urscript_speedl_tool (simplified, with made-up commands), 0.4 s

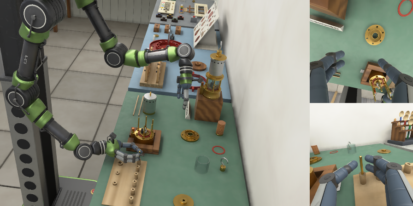R 3 992 1135, 96 0 -29, -29 0 -96, 16, tips 0 -17 145, 12 16 147, -12 16 147. L 203 880 1411, 0 100 0, 10 0 -99, 74, tips 0 46 145, 12 -45 147, -12 -45 146. Base. Camera 1901, 4 54 84, 100 -8 0

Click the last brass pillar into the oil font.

right: speedl(in_tool([0.000, 0.000, 0.000, 0.00, 0.00, 0.00]), a=5)
right: rq_move(241)
right: set_thumb([0.000, 0.008, 0.003])
right: set_index([0.000, -0.013, 0.000])
right: set_middle([0.000, -0.011, 0.000])
left: speedl(in_tool([0.000, 0.000, 0.000, 0.00, 0.00, 0.00]), a=5)
left: rq_move(103)
left: set_thumb([0.000, 0.000, 0.000])
left: set_index([0.000, 0.000, 0.000])
left: set_middle([0.000, 0.000, 0.000])
set_base([0.000, 0.000, 0.000])
